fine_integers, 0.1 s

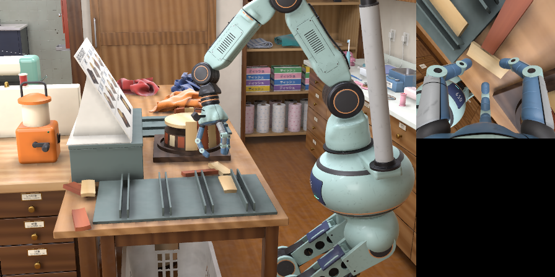R 366 58 61, -15 36 -92, 35 -85 -39, 57, tips 0 -36 147, 32 19 147, -32 18 146. Base. Camera 464 1737 633, -4 -95 -30, -100 4 0
36629,5775,6121,-26958,-5321,1074,5724,0,-3648,14671,3187,1857,14666,-3182,1787,14650,0,0,0

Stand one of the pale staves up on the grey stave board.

36597,5770,5855,-26960,-5331,996,5742,0,-3689,14669,3195,1871,14664,-3197,1789,14648,-6,18,0
